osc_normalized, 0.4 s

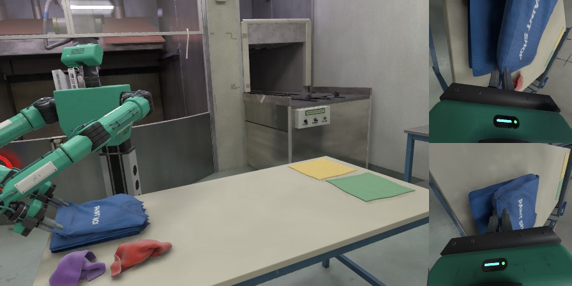R 446 -24 887, -30 65 -69, -28 63 72, 8. L 629 58 885, -38 62 -69, -29 63 72, 7. Base. Camera 1521 707 1383, -97 -7 -23, -5 100 -7

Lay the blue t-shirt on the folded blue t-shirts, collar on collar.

[0.005, -0.002, -0.064, 0.000, 0.000, 0.000, 0.90, 0.008, -0.005, -0.061, 0.000, 0.000, 0.000, 0.92, 0.000, 0.000, 0.000]
